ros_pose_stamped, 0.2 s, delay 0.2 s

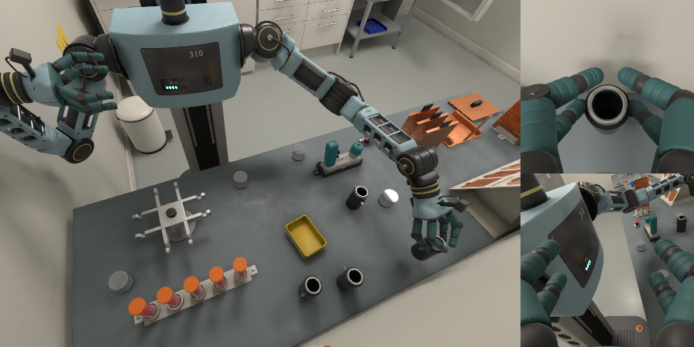R 225 -172 1188, -19 97 -16, 95 13 -29, 85, tips 19 -51 131, 19 51 131, -19 51 131, -19 -51 131. L 680 560 936, 80 17 -58, 21 -98 -1, 12, tips 19 17 128, 19 -11 127, -19 -28 131, -19 29 131. Base. Camera 770 39 1541, -54 16 -82, 23 97 4
right_pose: {position: {x: 0.2248, y: -0.1724, z: 1.1877}, orientation: {x: -0.566, y: -0.508, z: -0.335, w: 0.556}}
right_gripper: {position: 0.0851}
right_thumb: {thumb_x: 0.0186, thumb_y: -0.0505, thumb_z: 0.1309}
right_index: {index_x: 0.0186, index_y: 0.0507, index_z: 0.1312}
right_middle: {middle_x: -0.0186, middle_y: 0.0507, middle_z: 0.1312}
right_ring: {ring_x: -0.0186, ring_y: -0.0508, ring_z: 0.1312}
left_pose: {position: {x: 0.6797, y: 0.5597, z: 0.9364}, orientation: {x: -0.883, y: -0.090, z: -0.457, w: 0.051}}
left_gripper: {position: 0.0118}
left_thumb: {thumb_x: 0.0186, thumb_y: 0.0169, thumb_z: 0.1279}
left_index: {index_x: 0.0186, index_y: -0.0111, index_z: 0.1267}
left_middle: {middle_x: -0.0186, middle_y: -0.0283, middle_z: 0.1307}
left_ring: {ring_x: -0.0186, ring_y: 0.0288, ring_z: 0.1308}
base: {forward: 0.0000, left: 0.0000, turn_left: 0.000}

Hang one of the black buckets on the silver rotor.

right_pose: {position: {x: 0.2247, y: -0.1726, z: 1.1877}, orientation: {x: -0.566, y: -0.508, z: -0.336, w: 0.555}}
right_gripper: {position: 0.0848}
right_thumb: {thumb_x: 0.0186, thumb_y: -0.0508, thumb_z: 0.1308}
right_index: {index_x: 0.0186, index_y: 0.0503, index_z: 0.1306}
right_middle: {middle_x: -0.0186, middle_y: 0.0503, middle_z: 0.1306}
right_ring: {ring_x: -0.0186, ring_y: -0.0503, ring_z: 0.1306}
left_pose: {position: {x: 0.6552, y: 0.4463, z: 0.9752}, orientation: {x: -0.888, y: -0.008, z: -0.460, w: 0.005}}
left_gripper: {position: 0.0111}
left_thumb: {thumb_x: 0.0186, thumb_y: 0.0168, thumb_z: 0.1278}
left_index: {index_x: 0.0186, index_y: -0.0110, index_z: 0.1268}
left_middle: {middle_x: -0.0186, middle_y: -0.0095, middle_z: 0.1253}
left_ring: {ring_x: -0.0186, ring_y: 0.0100, ring_z: 0.1254}
